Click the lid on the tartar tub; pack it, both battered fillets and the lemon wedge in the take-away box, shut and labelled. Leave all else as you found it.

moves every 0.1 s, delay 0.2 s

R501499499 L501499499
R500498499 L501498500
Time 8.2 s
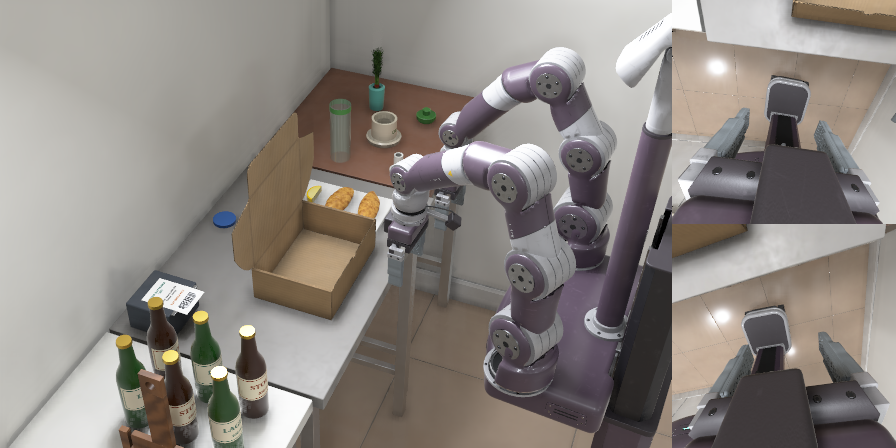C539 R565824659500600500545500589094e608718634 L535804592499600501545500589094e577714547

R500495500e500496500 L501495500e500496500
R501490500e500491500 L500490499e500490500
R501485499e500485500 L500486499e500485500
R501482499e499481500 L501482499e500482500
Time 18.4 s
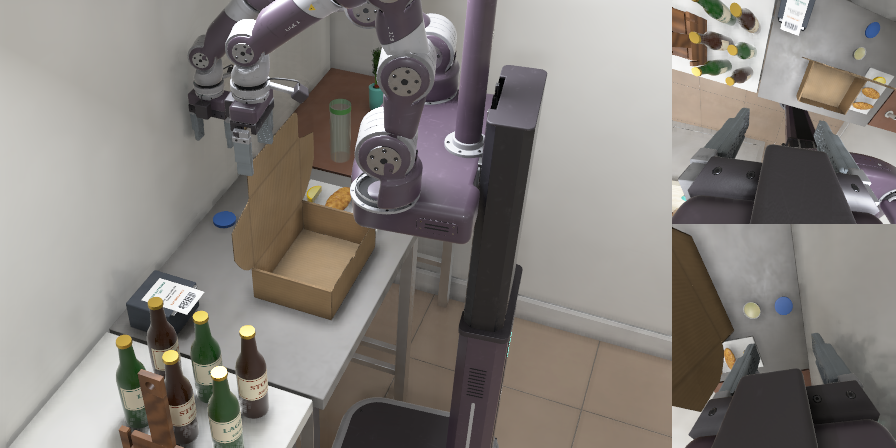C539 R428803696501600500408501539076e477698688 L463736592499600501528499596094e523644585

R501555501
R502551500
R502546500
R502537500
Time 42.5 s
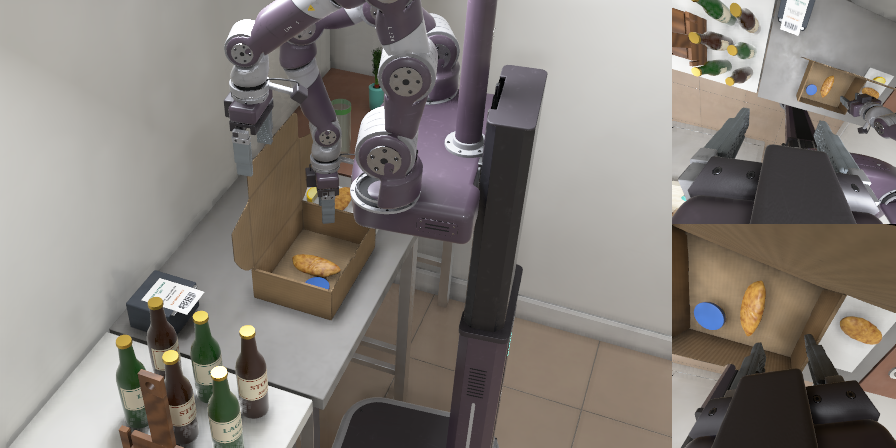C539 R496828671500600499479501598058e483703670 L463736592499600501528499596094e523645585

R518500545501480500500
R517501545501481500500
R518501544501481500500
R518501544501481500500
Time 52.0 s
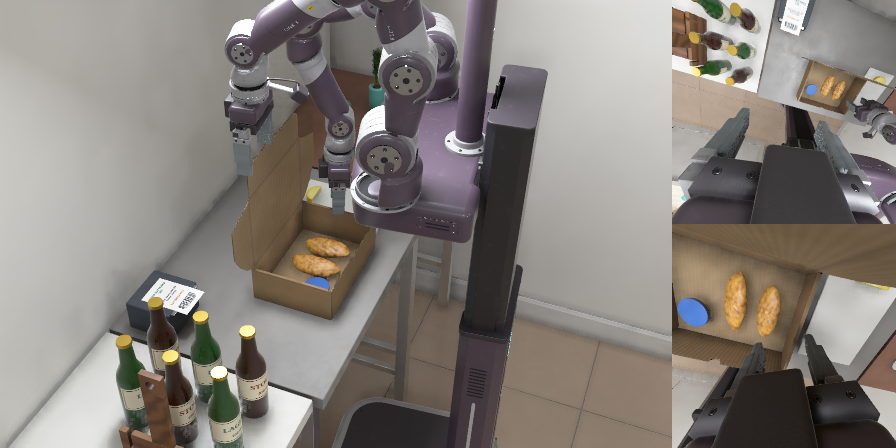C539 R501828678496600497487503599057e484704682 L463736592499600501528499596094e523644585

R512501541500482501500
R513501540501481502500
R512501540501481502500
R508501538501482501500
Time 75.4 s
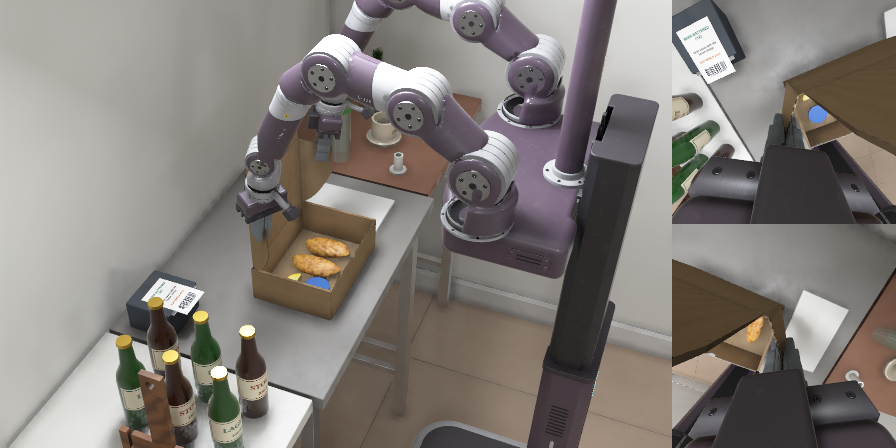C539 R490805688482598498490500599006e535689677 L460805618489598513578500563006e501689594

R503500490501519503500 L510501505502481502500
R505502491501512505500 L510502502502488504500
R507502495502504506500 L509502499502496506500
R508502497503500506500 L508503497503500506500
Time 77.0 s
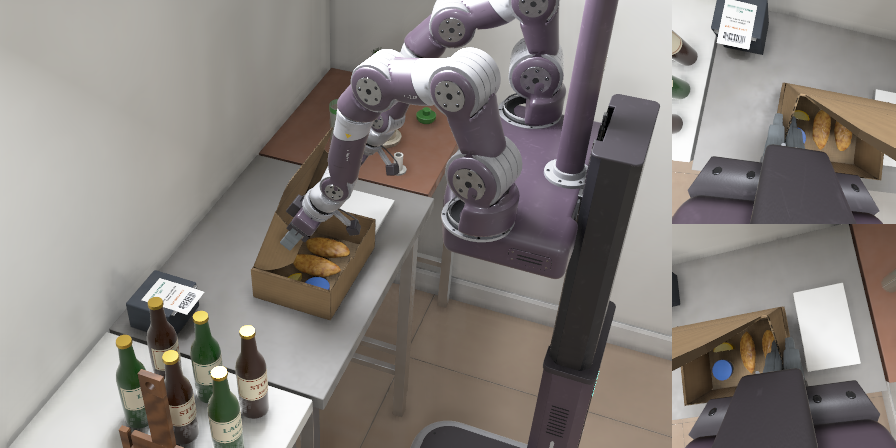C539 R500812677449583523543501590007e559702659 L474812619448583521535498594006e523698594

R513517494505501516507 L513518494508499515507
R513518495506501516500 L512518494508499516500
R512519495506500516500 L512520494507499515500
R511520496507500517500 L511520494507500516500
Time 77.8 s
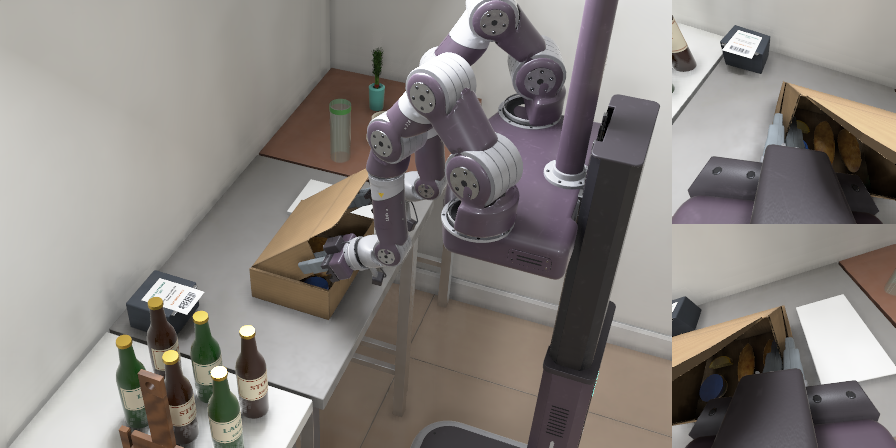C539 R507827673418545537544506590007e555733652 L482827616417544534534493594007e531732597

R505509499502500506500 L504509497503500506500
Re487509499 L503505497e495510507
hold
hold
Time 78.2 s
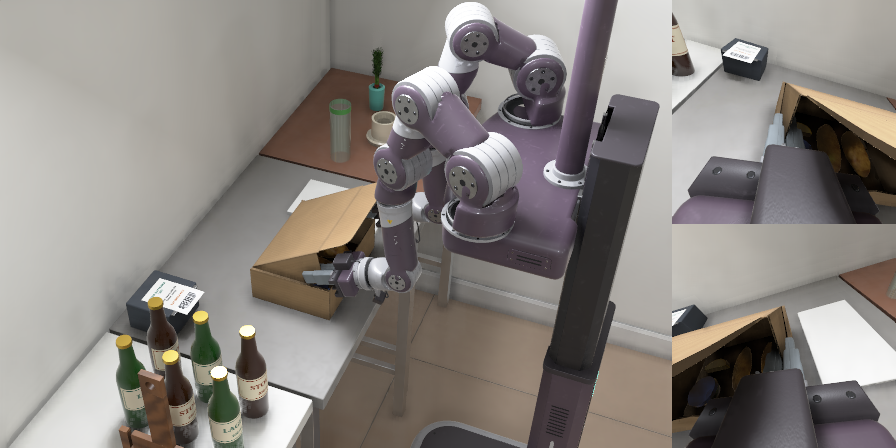C539 R508831673414534538543508590007e555743650 L484831616413534536536493593007e532743598

L501499500500500500500
hold
hold
hold
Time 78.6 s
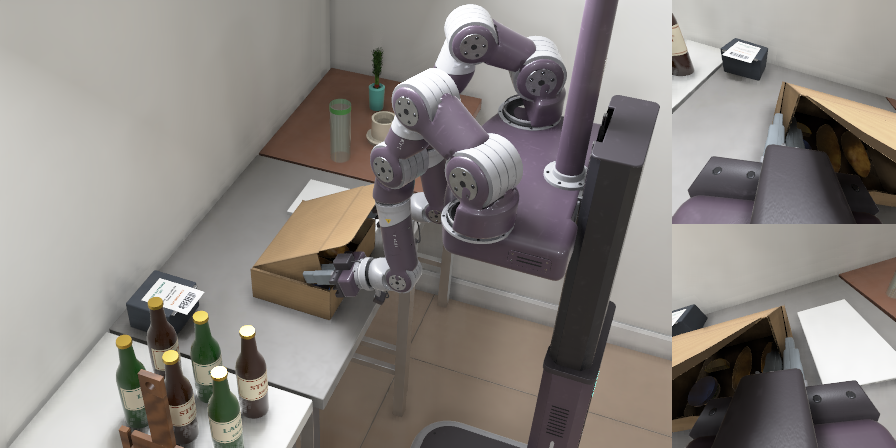C539 R508831673414534538543507590007e554743650 L484831616413534536536493593006e531743599

hold
L501499500500500500500
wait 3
R502501500500500500516 L501499500500500500540
L501499500500500500540
L501499500501500500540
L501499499501500500515
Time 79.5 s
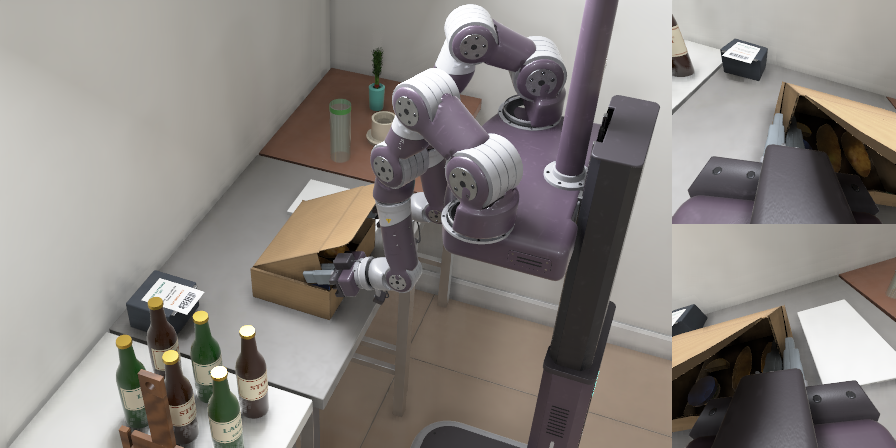C539 R508831673414534538543507590023e554743651 L484831616413534536536494593030e531743599

hold
hold
hold
hold
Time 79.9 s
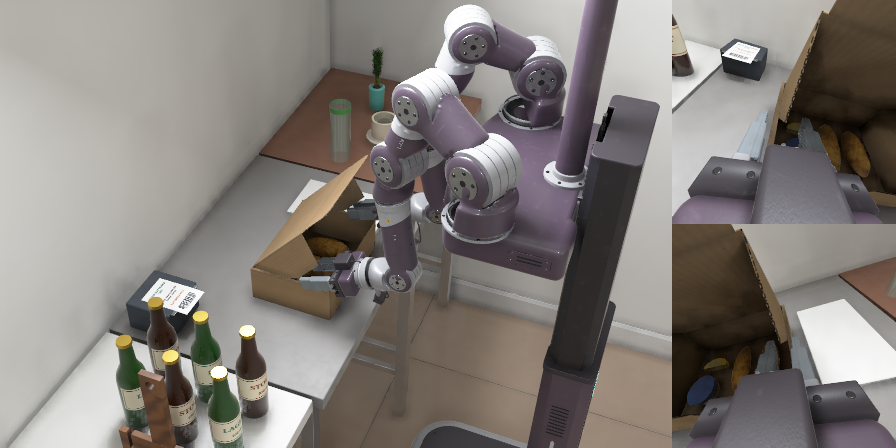C539 R508831673414534538543507590022e554743651 L484831616413534536536493593057e531743599

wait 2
R502498499499500499500 L504499498499500498500
R506497497498500497500 L513496493498500492500
R511495495498500495500 L522493489496501487500
R516493493497500492500 L528489486494502485500
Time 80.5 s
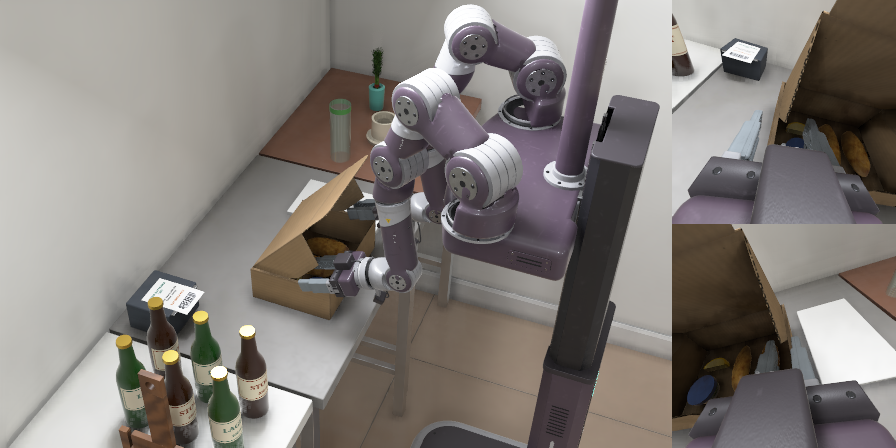C539 R509831673414536538543508590022e554742650 L485830616414536536536493593060e531740599

R518492491496500491500 L525487482491503486500
R519491491496500490500 L509489475487503492500
R518490493496499490500 L493491469484504498500
R514488495495497492500 L486493467481505499500
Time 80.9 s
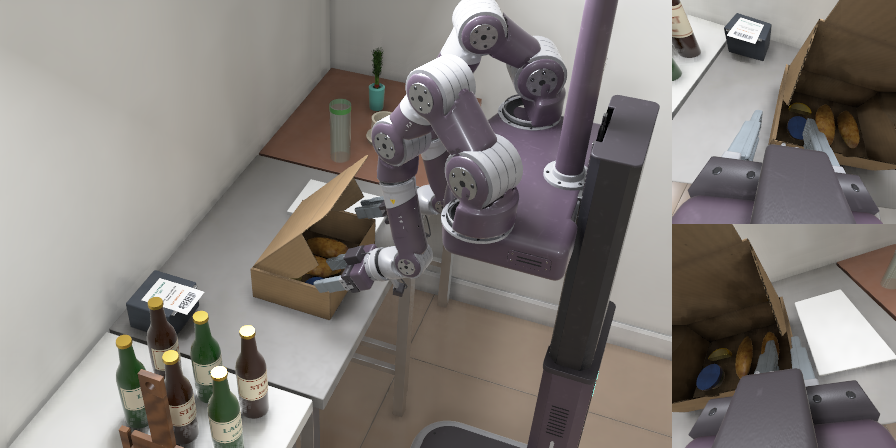C539 R515828670419547535544507590022e554732648 L495826609424556533537496593060e530725597

R511486498493495495500 L485494469480506497500
R508485501493493497500 L484494476481509495500
R506483502493492499500 L483494484482511495500
R505482502492491500500 L481495492484513495500
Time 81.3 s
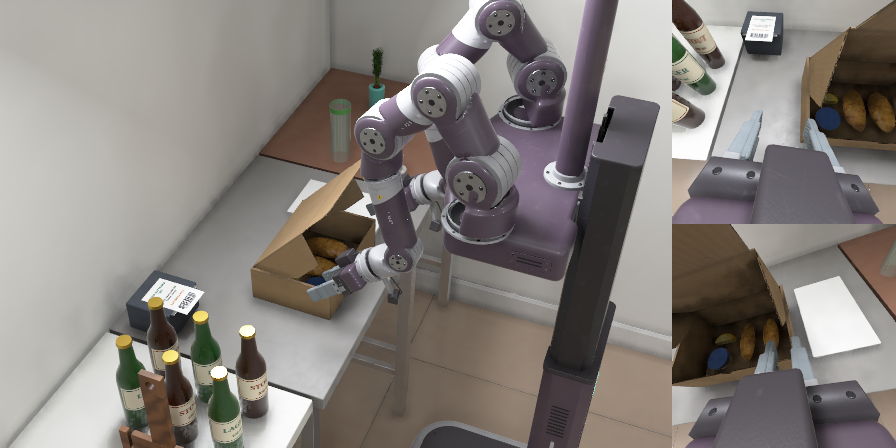C539 R521823668423558527540510591022e555721654 L489824596429566523546519587060e520716586

R505482502492491500500 L480496499486514495500
R504481502492491500500 L479497504486515495500
R503480501492491500500 L478497508487516496500
R502478500493491500500 L478497510487516496500
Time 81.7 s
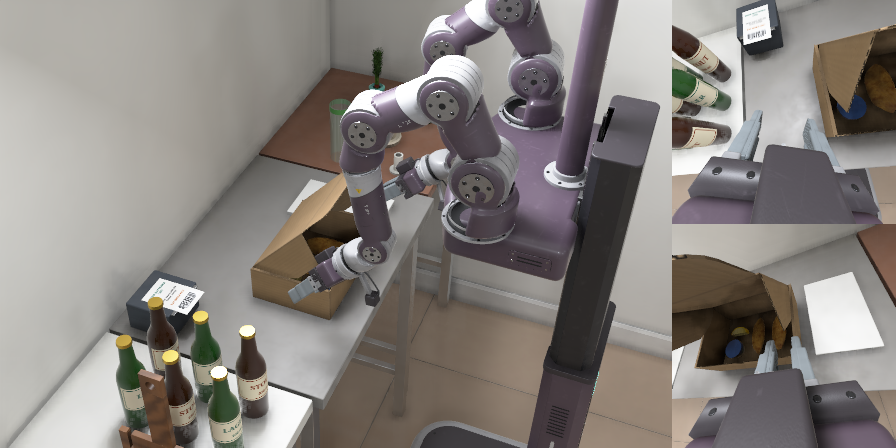C539 R523816669422561511528519594022e559712668 L480822593438576520563533570060e515708582

R502475498493491500500 L478497510487516495500
R501472495493491500500 L476497511487516495500
R499469492493491500500 L475497512488516495500
R496468490494493500500 L474498514489517495500
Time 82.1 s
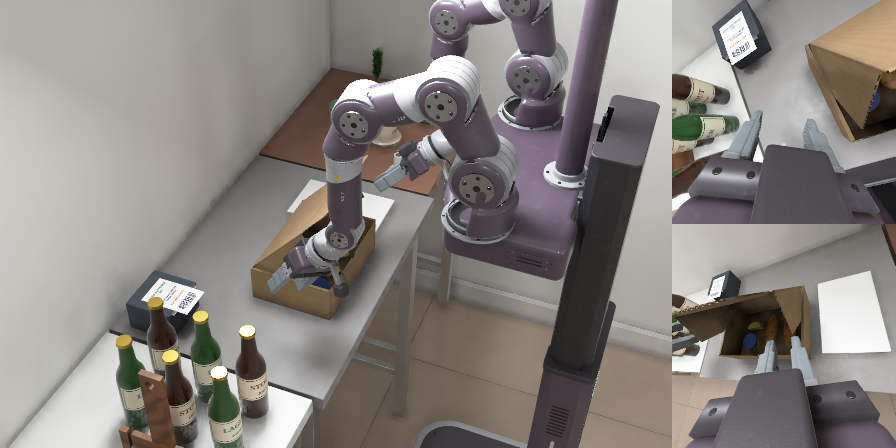C539 R524806669422562495517529594022e564701677 L470821597448584518580540545060e512705583

R495468489495494500500 L472499516489518496500
R494469487495494500500 L470500520490518496500
R494469487495494500500 L467501524491517495500
R494468488496494501500 L463503529492517496500
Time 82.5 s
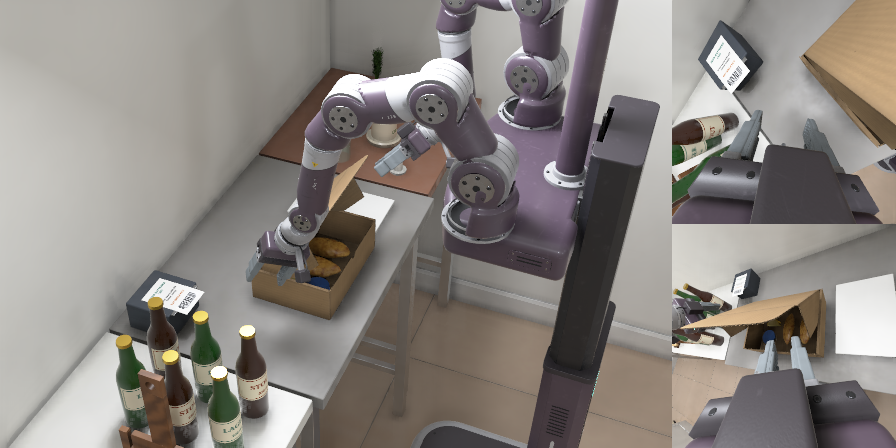C539 R523793665424562483508536593022e567687675 L458821604458590515591539516060e507706587

R494468488496494501500 L462505534492518496500
R493469487495494500500 L465506539493517496500
R492471485495495500500 L472507543495516497500e484531523
R488476481496495500500 L486511548498513499500
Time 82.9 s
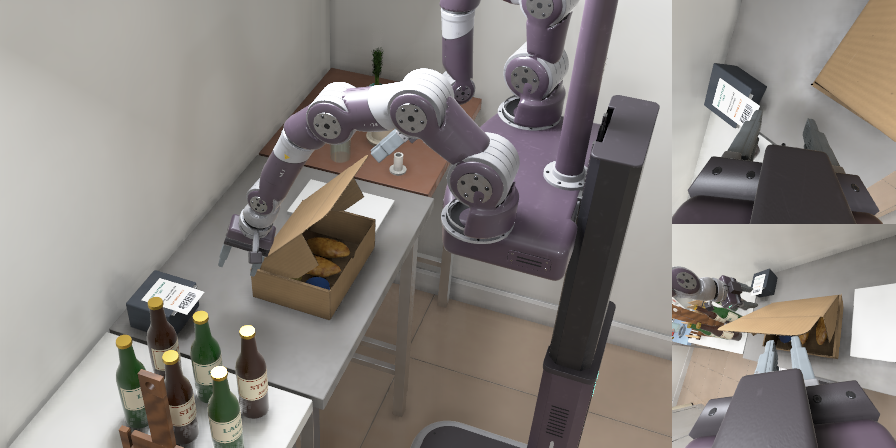C539 R521781660426561473501541591022e570675671 L442823617469594513594533487060e500717594

R484483478496495500500 L501514551501509500500
R481492476497496501500 L513515552503506500500
R480497476498497501500 L519515550505504499500
R481500478498498500500 L521521545506503498500
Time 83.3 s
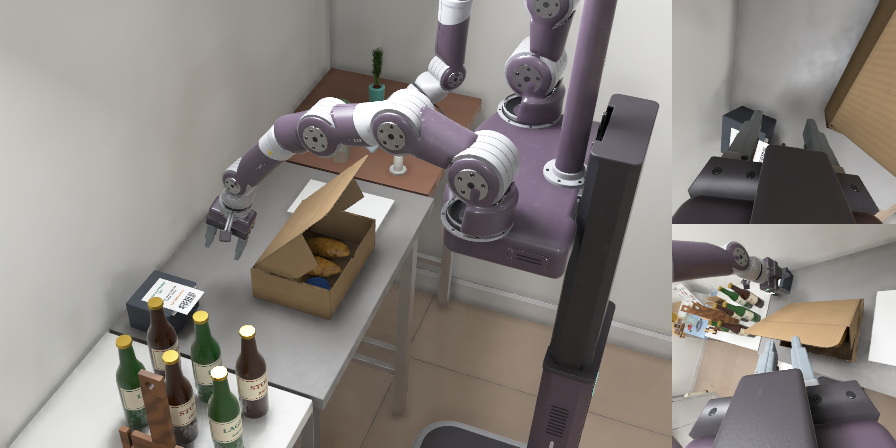C539 R514772652428560465496546589022e569670665 L437828637474596515591529470060e499730604

R481501480498498500500e473503493 L520524538507503497500e506522508
R483502482 L519524525507503497500
R486502485499499501500 L516520513506502497500
R490500488499499501500 L516511502505501498500
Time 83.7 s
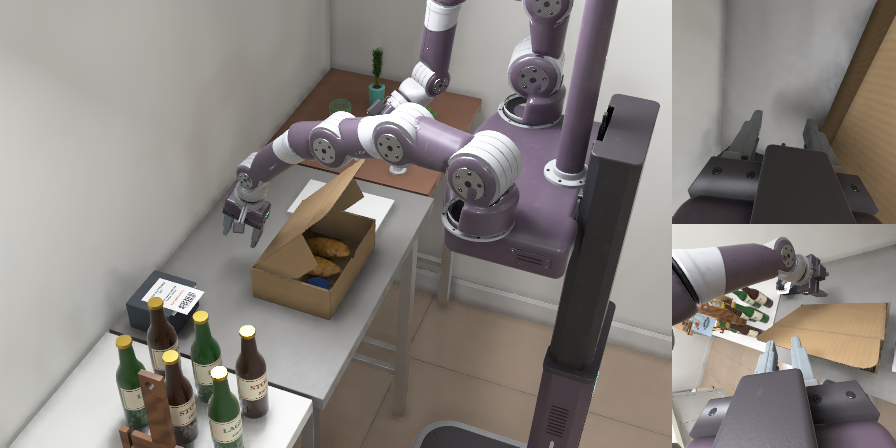C539 R507773643430560462493548587022e561671661 L445837655479595523590528467060e503741610

R495499491 L516502496504500499500
R498499495 L510498495
hold
L501499499500500499500
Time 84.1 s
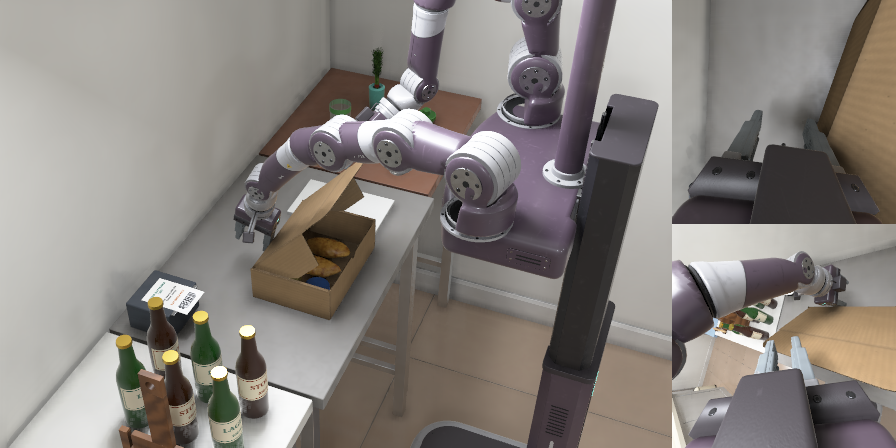C539 R502773638430559460492549587022e559672659 L451841656482594529591527468060e503739610

hold
hold
R507505498501499502500
R513510496501499503500
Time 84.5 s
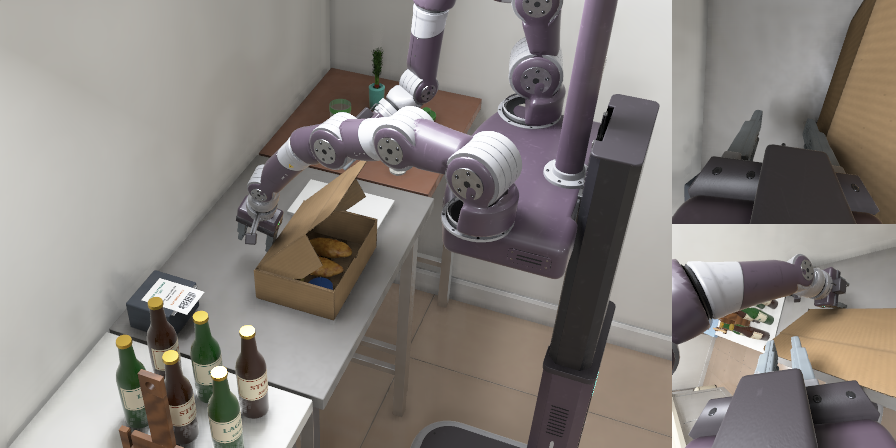C539 R502773638430559460492549587022e558672659 L451841656483594529591527468060e503739610

R516513495502499504500
R514513495502499504500
R509513497
R505513498500500501500
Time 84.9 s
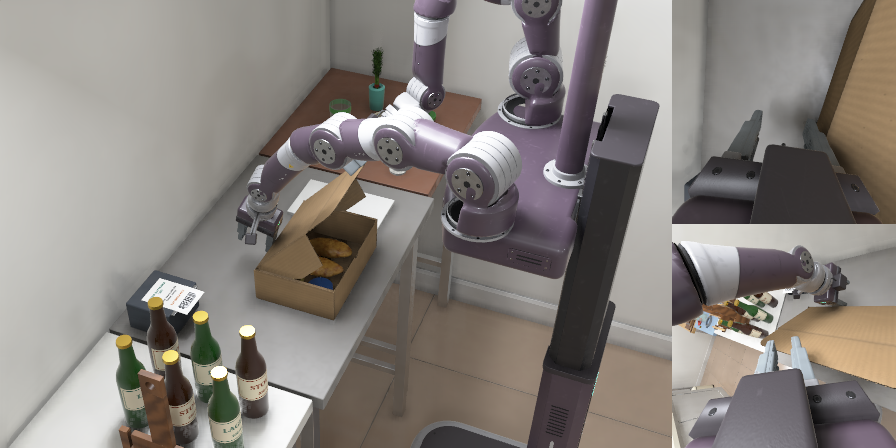C539 R507778637427556460489547588022e557678659 L451841656483594529591527468060e503739610

R503512499
R503512499
R504513498
R506516497
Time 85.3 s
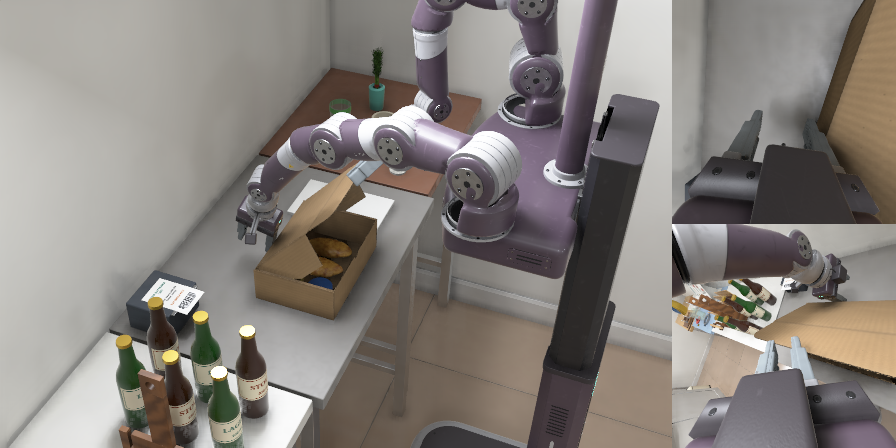C539 R509783636427555460488547588022e554683659 L451841656483594529591527468059e503739610

R509521495501500501500
R512525495
R512529494500500499500
R511531495498500495500
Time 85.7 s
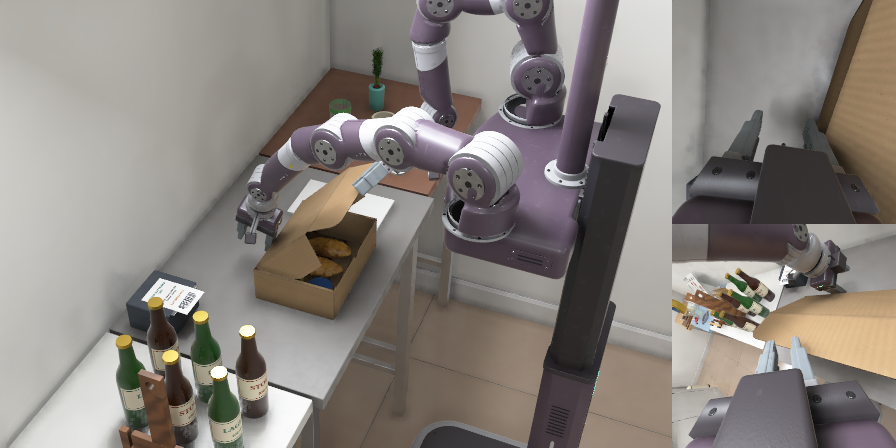C539 R513791635427555460487546588022e550692658 L451841656482594529591527468059e503739610

R508532496496500490500
R504533498495500486500
R500533500495500485500
R498532501495500486500
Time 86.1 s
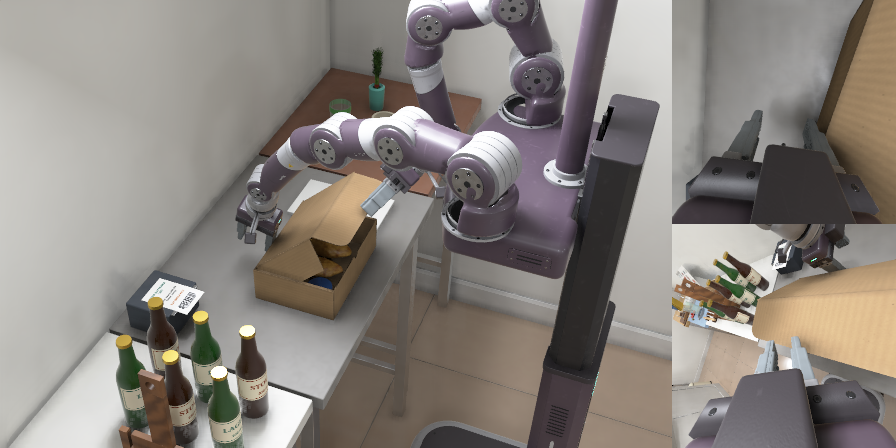C539 R516804633432560458492551585022e546702659 L451841656483594529591527468060e503739610

R497529501496500489500
R498523501497501492500
R499513501
R501504500500500498500
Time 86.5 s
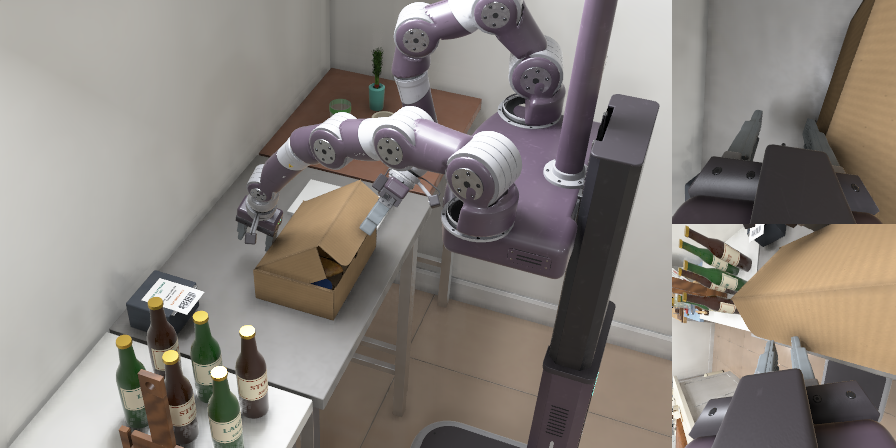C539 R515818633444568453502558581022e541710662 L451841656483594529591527468060e503739610

hold
hold
hold
R494506501
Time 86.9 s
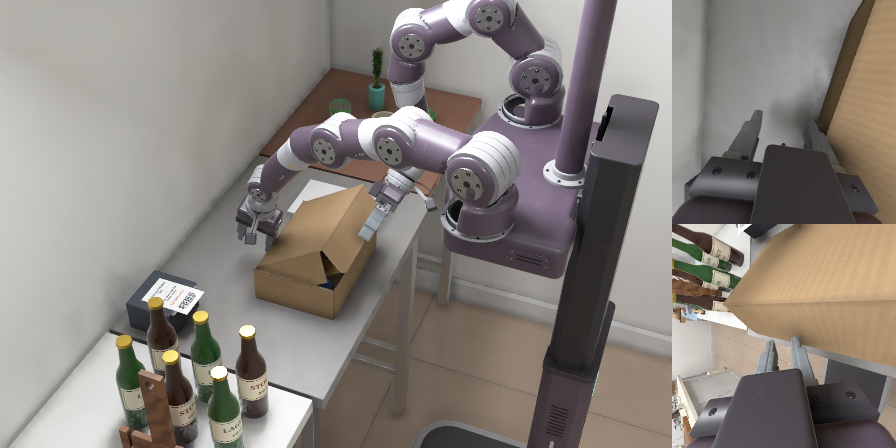C539 R515820634446569452504559581022e541711662 L451841656483594529591527468060e503739610

R488513502
R486515504
R487512504
R491511502
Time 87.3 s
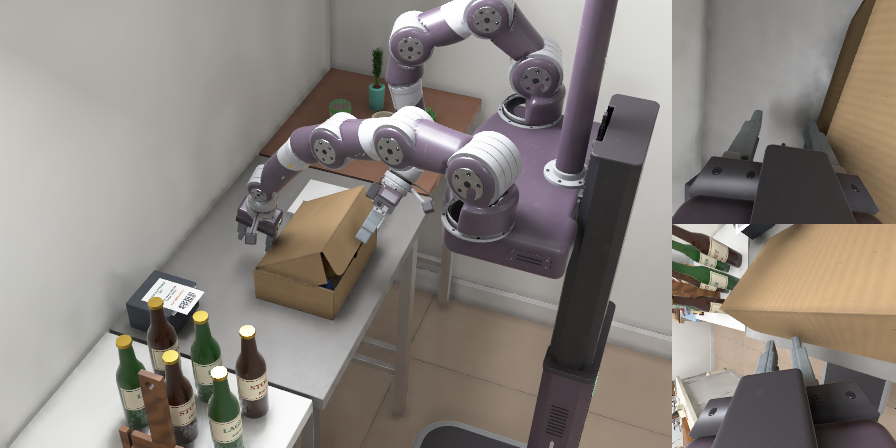C539 R512823634446570453504559581022e539715663 L451841656483594529591527468060e503739610

R498513500
R503513498
R504511498
R505510498
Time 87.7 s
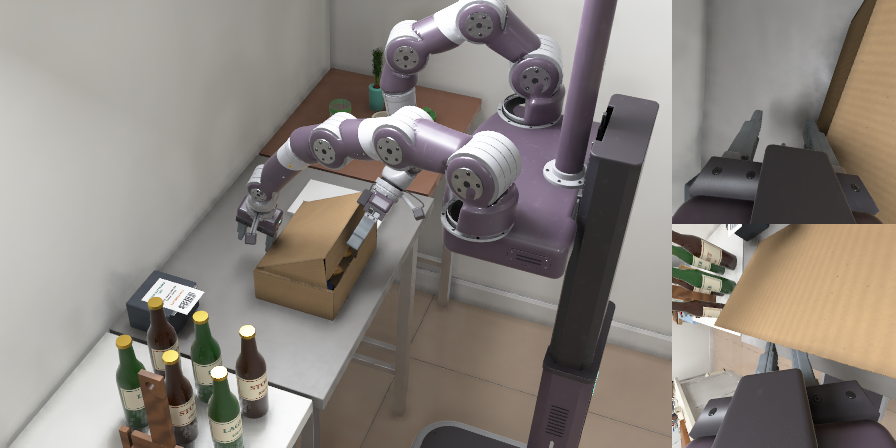C539 R509829635446569452504559581022e538721663 L451841656483594529591527468060e503739610

R505510498
R504506498
R502501499
hold
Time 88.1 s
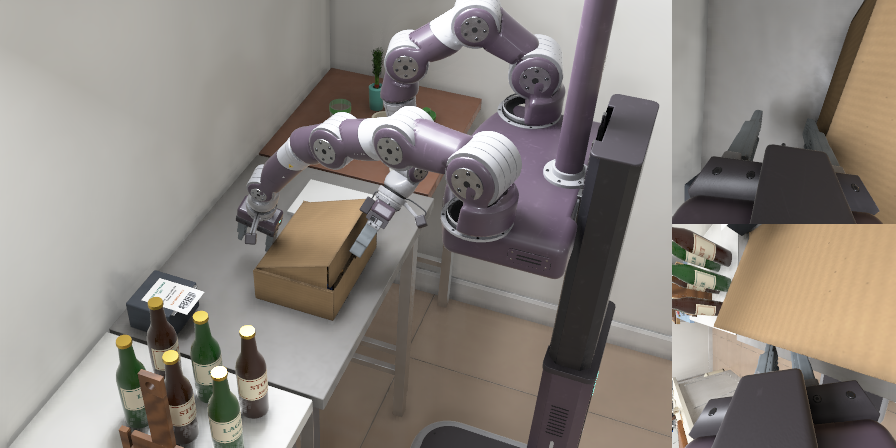C539 R510833635446569453504559581022e538725663 L451841656483594529591527468060e503739610

hold
R510499496 L500489497499499501500
R517497493 L498478493497498503500
R515483495503501498500 L495468487496497505500
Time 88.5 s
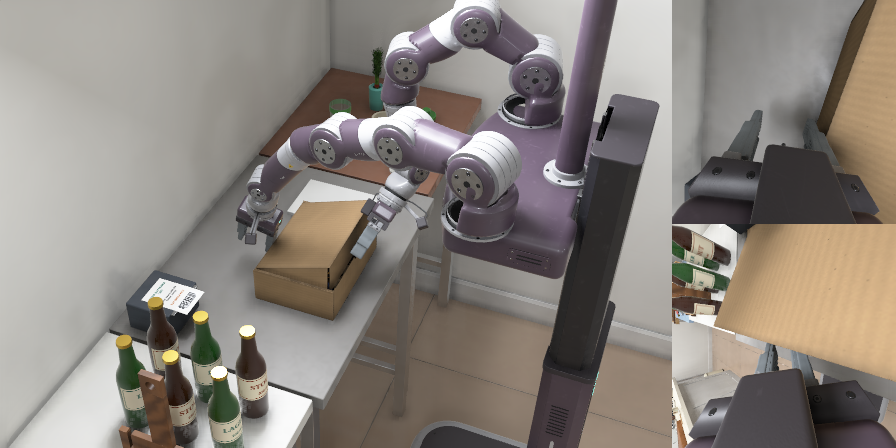C539 R511833634446569453504558581022e539725663 L451841656483594529591527468060e503737610

R509467499505502495500 L493465480496497507500
R503455501506503494500 L490468469498497510500
R497452503507504492500 L487475461500497513500
R481462508509504490500 L486481457502498515500
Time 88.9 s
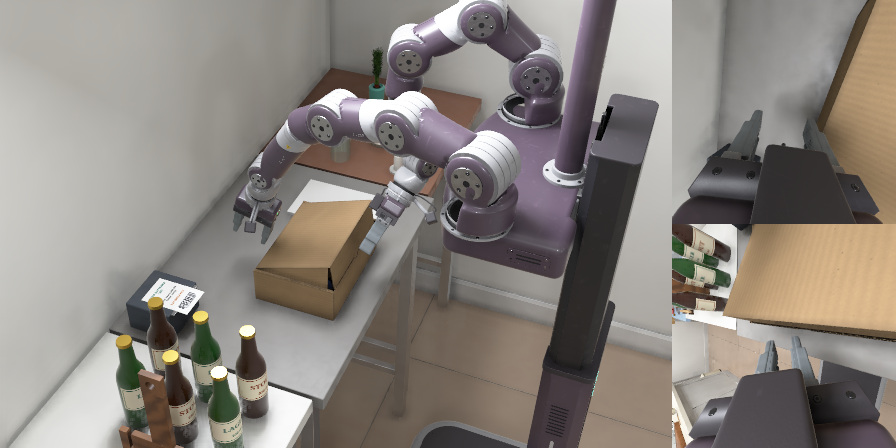C539 R516824633448574457508554584022e540710658 L448829650473593524590533470060e501720609

R468479513511505489500 L485483456503499515500
R467503513511505489500 L484485455503499516500
R476525509510504490500 L483487455502498517500
R488537505509504492500 L484492455501497517500
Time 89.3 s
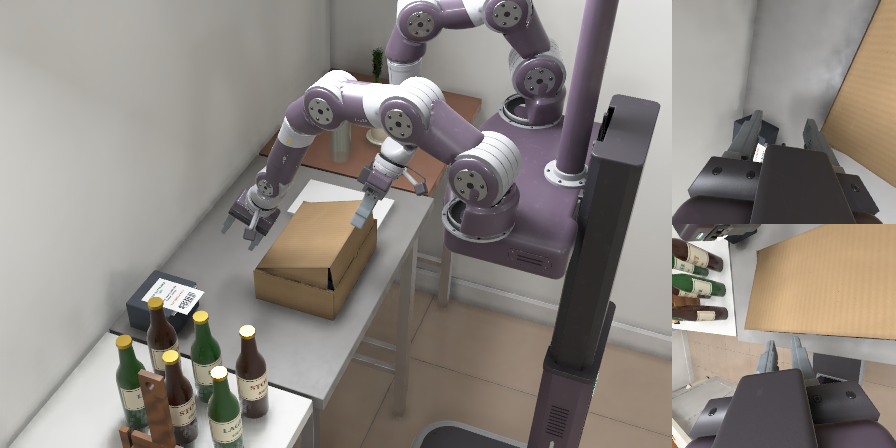C539 R507811637456585471521541589022e540694653 L443820632454585526581552474060e499711600

R498539502507503494500 L485496456501497518500
R503532500505502495500 L487502456500496518500
R502523500503502497500 L488509458499496518500
R501516500 L489516466500496518500
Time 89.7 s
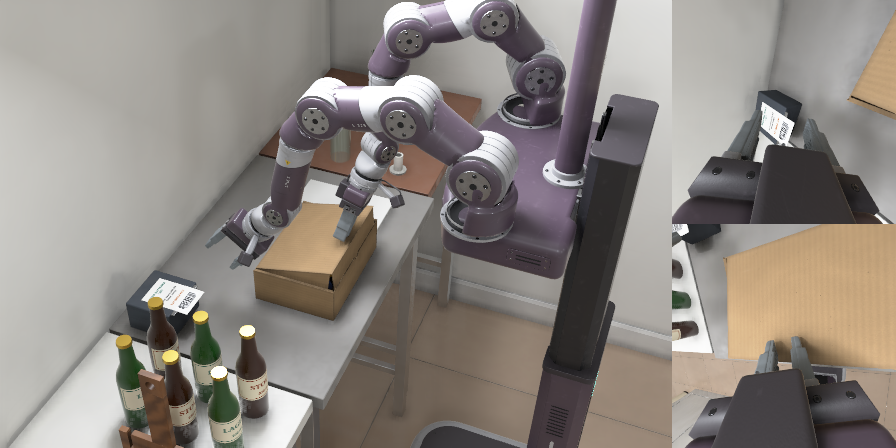C539 R503827639466592483529528592022e535707649 L436818613434570526567571478060e497713589

R502512500 L491521476500496517500
R502510500 L496521487500497514500
R502509500 L500518494500499510500
R502505500 L501510499
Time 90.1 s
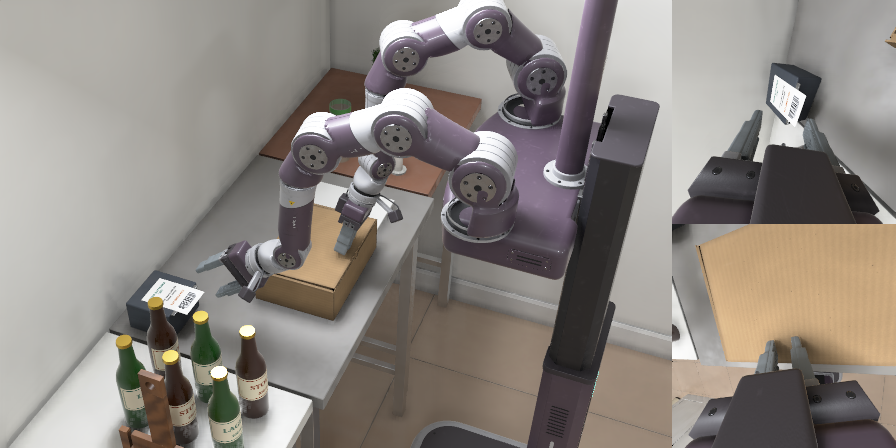C539 R503833639467593485530525592022e534712648 L431825601418553522549585481060e495730584

R502502500 L502503500500500502500
hold
hold
R502493501 L495503501500499500492
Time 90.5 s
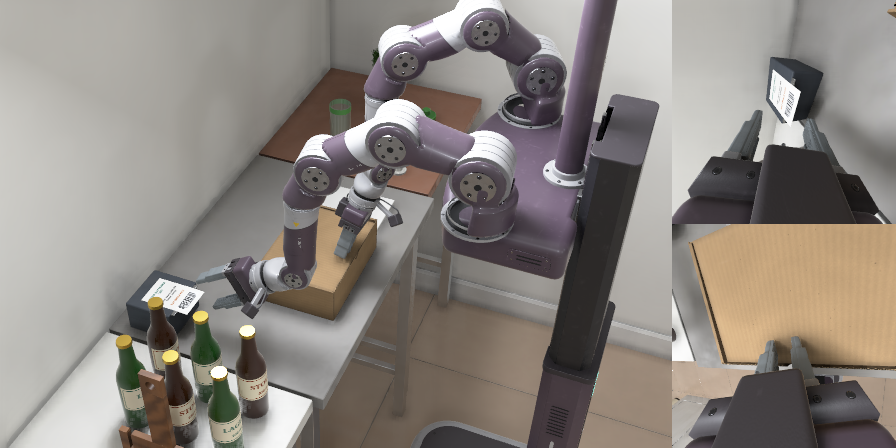C539 R503835639467593485530525592022e534713648 L431829600414547522543588481060e496735584

R501484502 L489506501
R496480509500500500500 L488506502
R491481517 L489506502
R486486527 L490506503
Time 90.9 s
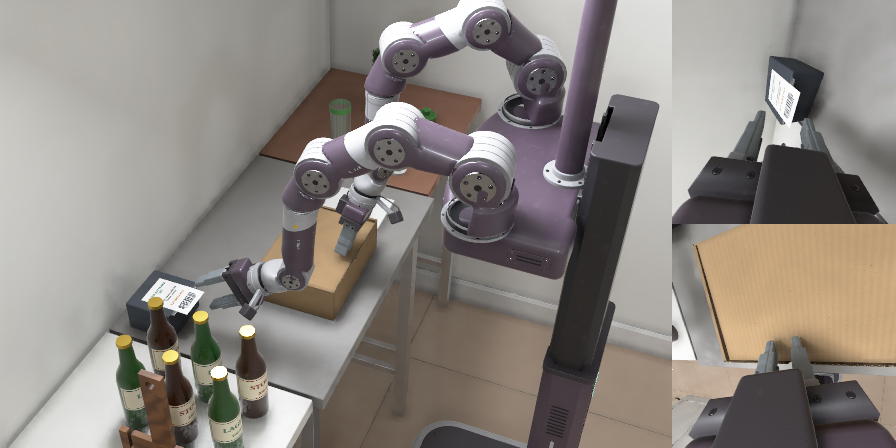C539 R503831639467593485530525592022e535708649 L428831600414547521544588482052e496738584

R481490534 L491505503
R482493535 L491504503
R484494531 L491504503
R488495523 L492504502
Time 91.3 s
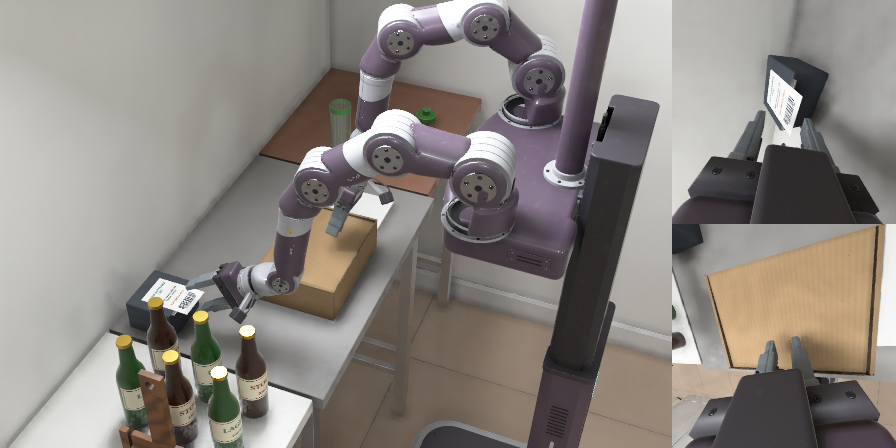C539 R496826651467593485530525592022e532705660 L423834601414547521544588482052e496742583

R492496516 L493503502
R496497509 L496501501
hold
hold
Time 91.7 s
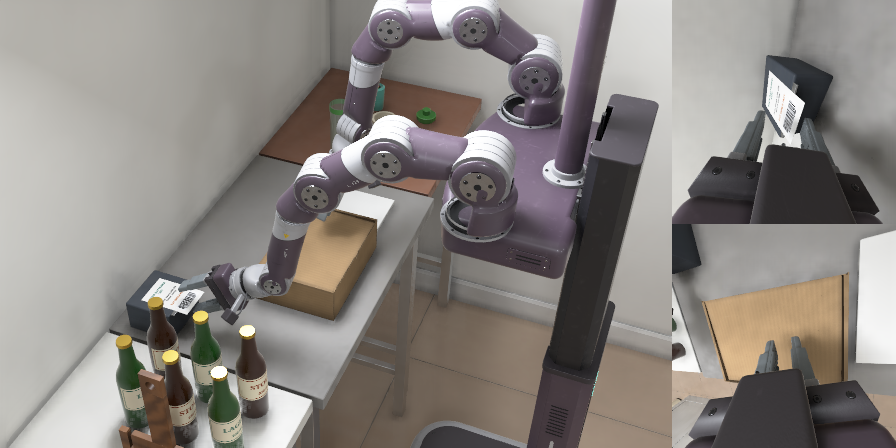C539 R490824661468593485530525592022e530704665 L419836602414547521544588481052e496746583

hold
L501499500500500500460
L501499500500500500460
L501499500500500500465
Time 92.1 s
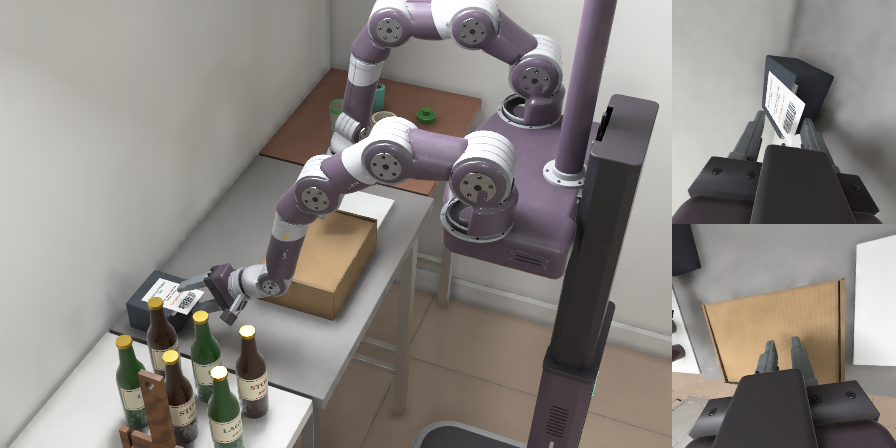C539 R490824661467593485531525592022e530704665 L419836602414547521544588481035e496746583

hold
L501500500500500500500
hold
hold
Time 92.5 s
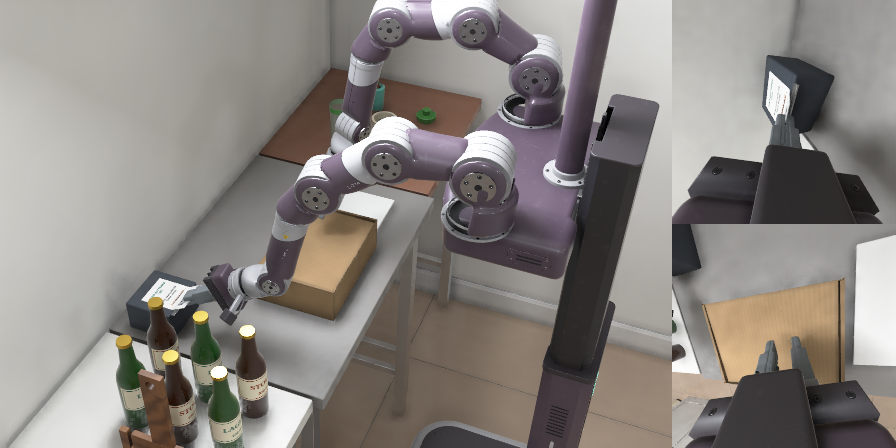C539 R490824661467593485531525592022e530704665 L419836602414547521543588482000e496746583

hold
R502499500500500500484 L505495499
L509489497
R502499500 L514485496500501500500
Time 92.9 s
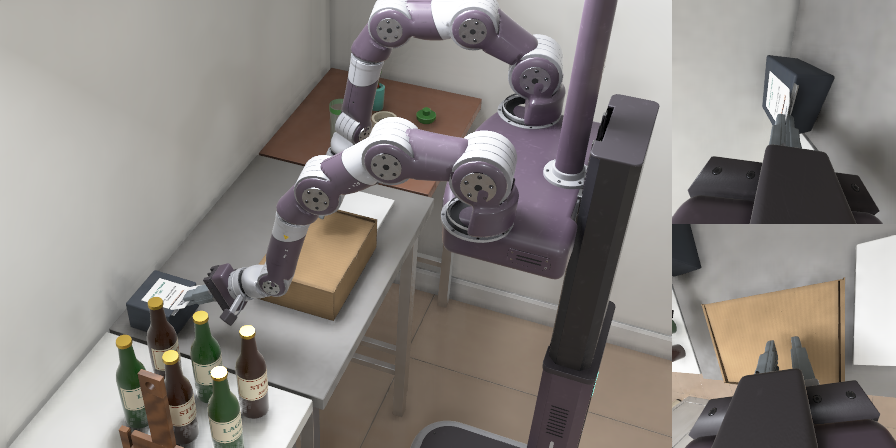C539 R490824661467593485531525592005e530704665 L419836602414546521543588482000e496745583

L513480496500503500500
L515474497500506500500
L517467498500509500500
Re500501500 L522467503500514500500e494464487
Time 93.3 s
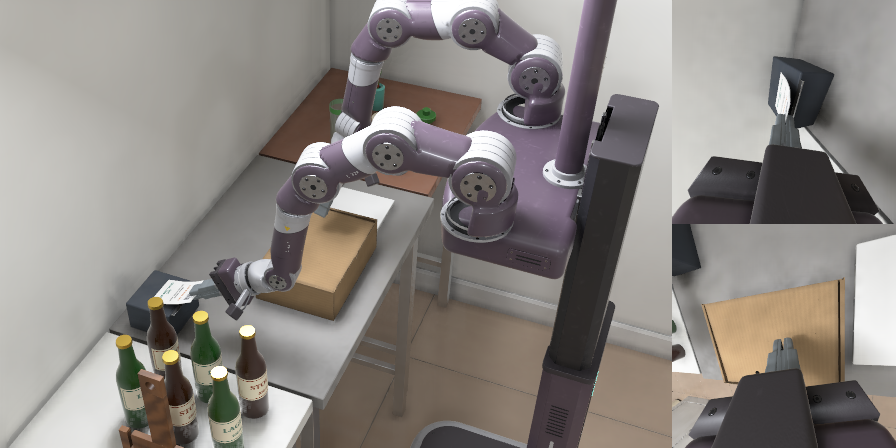C539 R490824661467593485531525592003e530704665 L425828601415547525543588480000e495735582

L527471509500518500500
L529480514501520500500
L530489518501520500500
L529493520501520500500
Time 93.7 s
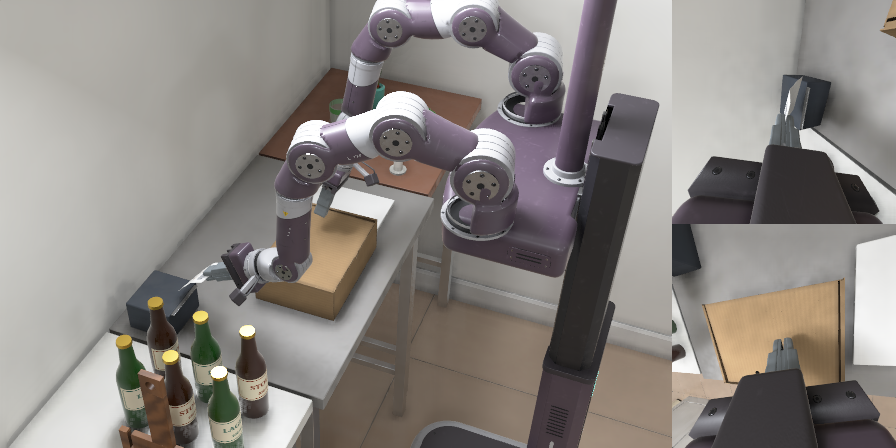C539 R490824661468593485531525592003e530704665 L435817604423547543537588470000e493721577

L529496520500520500500
L529496520500521500500
L530496520501521500500
L530496519501520500500
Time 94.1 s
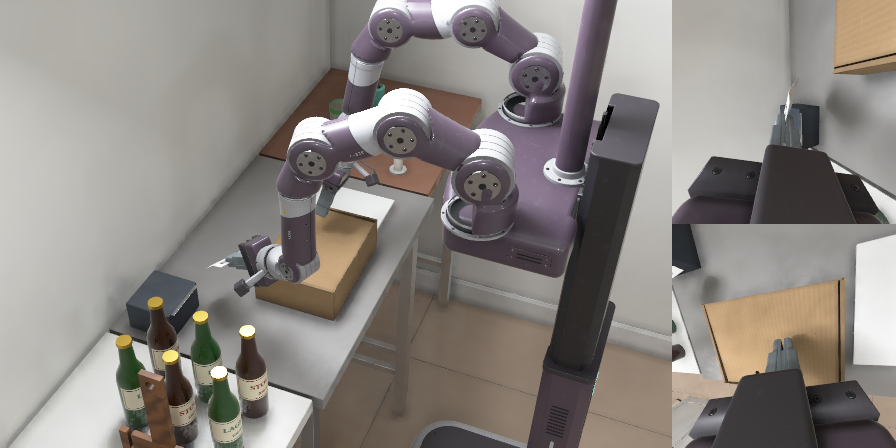C539 R490824661467593485531525592003e530704665 L447815612439548563528587460000e493719574

L530496518501520500500
L530496518500521500500
L530496518500521500500
R501500499 L530496518501520500500
